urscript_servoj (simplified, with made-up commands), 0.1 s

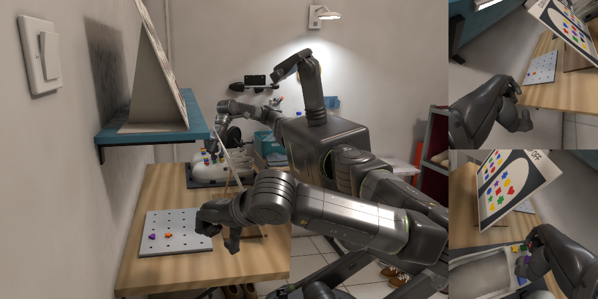R joints 109 100 -76 134 114 -64 -12, 353 -291 107, 1 8 -100, 67 74 7, 14, tips 17 26 107, 17 67 108, 6 43 73, -10 42 64, -22 40 58. L joints 92 87 -63 107 127 -62 -43, 468 328 130, 15 -23 -96, -50 82 -27, 23, tips 16 -20 106, 16 -73 107, 6 -44 74, -10 -40 66, -21 -39 59. Torso joints 132. Base. Camera 569 913 514, -19 -94 -29, -98 20 -1
right: servoj([1.8954, 1.7444, -1.3214, 2.3415, 1.9853, -1.1218, -0.2178])
right: rq_move(217)
right: set_thumb([0.017, 0.026, 0.107])
right: set_index([0.017, 0.067, 0.108])
right: set_middle([0.006, 0.043, 0.073])
right: set_ring([-0.010, 0.042, 0.064])
right: set_little([-0.022, 0.040, 0.058])
left: servoj([1.6043, 1.5145, -1.1078, 1.8646, 2.2143, -1.0865, -0.7446])
left: rq_move(194)
left: set_thumb([0.016, -0.020, 0.106])
left: set_index([0.016, -0.073, 0.107])
left: set_middle([0.006, -0.044, 0.074])
left: set_ring([-0.010, -0.040, 0.066])
left: set_little([-0.021, -0.039, 0.059])
set_torso([0.132])
set_base([0.000, 0.000, 0.0000])

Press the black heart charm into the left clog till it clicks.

right: servoj([1.8780, 1.7550, -1.3406, 2.3483, 1.9709, -1.0959, -0.2321])
right: set_middle([0.006, 0.043, 0.074])
right: set_little([-0.022, 0.040, 0.059])
left: rq_move(193)
left: set_thumb([0.017, -0.020, 0.106])
left: set_index([0.017, -0.074, 0.107])
left: set_middle([0.006, -0.044, 0.073])
left: set_little([-0.021, -0.039, 0.060])
set_base([0.000, 0.000, 0.0003])
